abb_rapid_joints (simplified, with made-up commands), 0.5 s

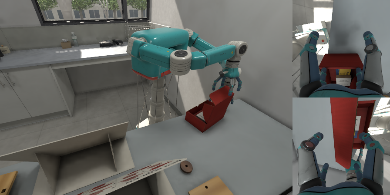R joints 86 20 -61 70 75 -99 -62, 526 -32 251, 12 -4 -99, -58 81 -10, 111, tips 0 -62 123, 62 0 123, 0 62 124, -62 0 124. L joints 64 27 -63 77 -111 88 94, 499 103 81, -1 -3 -100, 81 58 -2, 126, tips 0 73 123, 73 0 123, 0 -73 123, -73 0 123. Torso joints 496. Base. Camera 676 -798 630, -59 57 -57, 69 72 0
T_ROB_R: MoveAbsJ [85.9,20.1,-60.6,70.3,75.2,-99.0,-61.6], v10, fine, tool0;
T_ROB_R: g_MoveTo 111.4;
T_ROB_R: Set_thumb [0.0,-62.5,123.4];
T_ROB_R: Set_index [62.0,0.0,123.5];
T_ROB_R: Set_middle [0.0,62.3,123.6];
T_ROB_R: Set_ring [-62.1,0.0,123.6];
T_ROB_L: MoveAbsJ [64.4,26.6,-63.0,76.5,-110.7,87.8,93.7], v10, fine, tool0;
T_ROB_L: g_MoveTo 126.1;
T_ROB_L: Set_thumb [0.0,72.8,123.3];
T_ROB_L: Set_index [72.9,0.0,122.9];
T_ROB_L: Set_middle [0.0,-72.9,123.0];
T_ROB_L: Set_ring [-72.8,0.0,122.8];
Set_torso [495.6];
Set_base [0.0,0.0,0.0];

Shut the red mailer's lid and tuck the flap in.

T_ROB_R: MoveAbsJ [85.8,20.2,-60.5,70.5,75.1,-98.9,-61.4], v10, fine, tool0;
T_ROB_R: g_MoveTo 112.0;
T_ROB_R: Set_thumb [0.0,-62.8,123.3];
T_ROB_R: Set_index [62.4,0.0,123.4];
T_ROB_R: Set_middle [0.0,62.3,123.5];
T_ROB_R: Set_ring [-62.5,0.0,123.5];
T_ROB_L: MoveAbsJ [65.0,26.8,-63.6,77.6,-111.6,89.3,96.0], v20, fine, tool0;
T_ROB_L: g_MoveTo 115.3;
T_ROB_L: Set_thumb [0.0,72.2,123.1];
T_ROB_L: Set_index [72.9,0.0,123.0];
T_ROB_L: Set_middle [0.0,-55.9,129.0];
T_ROB_L: Set_ring [-65.6,0.0,125.6];
